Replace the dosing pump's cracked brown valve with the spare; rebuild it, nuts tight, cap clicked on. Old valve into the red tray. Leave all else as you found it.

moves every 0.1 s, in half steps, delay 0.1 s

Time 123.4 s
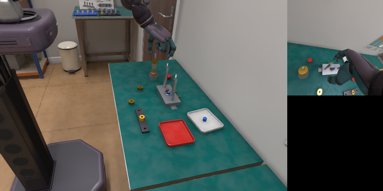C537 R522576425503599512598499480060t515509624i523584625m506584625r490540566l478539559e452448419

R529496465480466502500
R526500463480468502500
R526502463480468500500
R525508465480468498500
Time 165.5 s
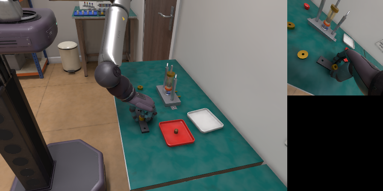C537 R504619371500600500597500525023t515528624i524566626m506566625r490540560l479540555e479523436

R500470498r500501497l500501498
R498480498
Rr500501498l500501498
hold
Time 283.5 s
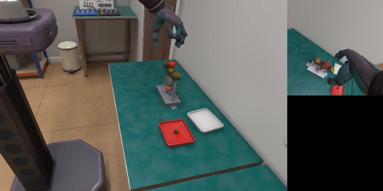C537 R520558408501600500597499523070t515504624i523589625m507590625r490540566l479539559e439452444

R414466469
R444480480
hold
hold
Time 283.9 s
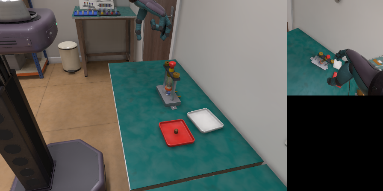C537 R508552403501600500597499523070t515504624i523589625m507590625r490540566l479539559e431445440

hold
hold
hold
hold
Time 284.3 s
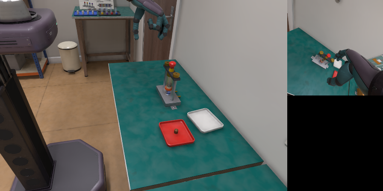C537 R507552403500600500597500524070t515504624i523589625m507590625r490540566l479539559e431445440

hold
hold
hold
hold
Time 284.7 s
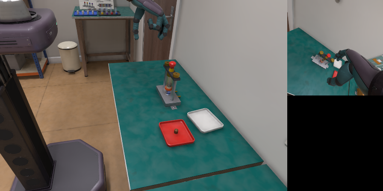C537 R507552403500600500597500524070t515504624i523589625m507590625r490540566l479539559e431445440

hold
hold
hold
hold
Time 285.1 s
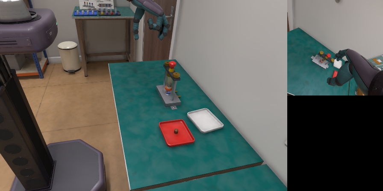C537 R507552403500600500597500524070t515504624i523589625m507590625r490540566l479539559e431445440

done
